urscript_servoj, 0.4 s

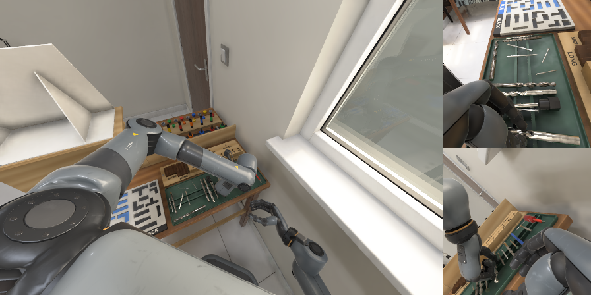R joints -22 29 -31 99 -59 30 155, 363 -19 58, -9 98 -17, 99 6 -16, 30, tips 17 23 123, 26 70 125, 6 70 124, -15 70 121. L joints 63 41 -93 107 72 -93 -110, 446 148 22, 43 23 -87, 87 -38 33, 0, tips 14 -36 123, 24 -55 124, 6 -44 71, -13 -40 63. Torso joints 697. Base. Head 20 48. Camera 124 27 666, 63 23 -74, 34 -94 0
servoj([-0.3844, 0.5114, -0.5456, 1.7268, -1.0315, 0.5166, 2.6991]) # right
rq_move(175) # right
set_thumb([0.017, 0.023, 0.123]) # right
set_index([0.026, 0.070, 0.125]) # right
set_middle([0.006, 0.070, 0.124]) # right
set_ring([-0.015, 0.070, 0.121]) # right
servoj([1.0969, 0.7239, -1.6223, 1.8709, 1.2518, -1.6149, -1.9146]) # left
rq_move(255) # left
set_thumb([0.014, -0.036, 0.123]) # left
set_index([0.024, -0.055, 0.124]) # left
set_middle([0.006, -0.044, 0.071]) # left
set_ring([-0.013, -0.040, 0.063]) # left
set_torso([0.697])
set_base([0.000, 0.000, 0.0000])
set_head([0.3522, 0.8384])

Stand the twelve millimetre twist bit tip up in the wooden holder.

rq_move(173) # right
set_thumb([0.017, 0.023, 0.124]) # right
set_middle([0.006, 0.070, 0.125]) # right
servoj([1.1004, 0.7556, -1.5902, 1.8888, 1.2891, -1.6154, -1.9143]) # left
set_thumb([0.020, -0.054, 0.116]) # left
set_index([0.022, -0.036, 0.115]) # left
set_middle([0.006, -0.044, 0.066]) # left
set_ring([-0.013, -0.040, 0.058]) # left
set_base([0.000, 0.000, -0.0001])
